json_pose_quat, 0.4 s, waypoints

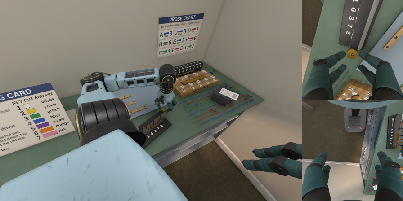R 282 -43 406, 0 0 -100, 0 100 0, 112, tips 19 -66 131, 19 66 131, -19 66 131, -19 -66 131. L 364 371 141, 8 3 -100, -41 91 -1, 30, tips 18 23 131, 19 -24 132, -19 -23 131, -19 23 131. Base. Head 59 47. Camera 93 70 618, 35 58 -73, 86 -51 0
{"right": {"position": [0.282, -0.043, 0.406], "rotation": [0.001, 0.000, -1.000, 0.001], "gripper": 0.112, "thumb": [0.019, -0.066, 0.131], "index": [0.019, 0.066, 0.131], "middle": [-0.019, 0.066, 0.131], "ring": [-0.019, -0.066, 0.131]}, "left": {"position": [0.364, 0.371, 0.141], "rotation": [0.041, -0.210, 0.977, 0.005], "gripper": 0.030, "thumb": [0.018, 0.023, 0.131], "index": [0.019, -0.024, 0.132], "middle": [-0.019, -0.023, 0.131], "ring": [-0.019, 0.023, 0.131]}, "base": [0.000, 0.000, 0.000], "head": [1.033, 0.821]}

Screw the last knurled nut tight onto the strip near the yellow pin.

{"left": {"gripper": 0.018, "thumb": [0.018, 0.018, 0.131], "index": [0.019, -0.018, 0.131], "middle": [-0.019, -0.018, 0.131], "ring": [-0.019, 0.018, 0.131]}}
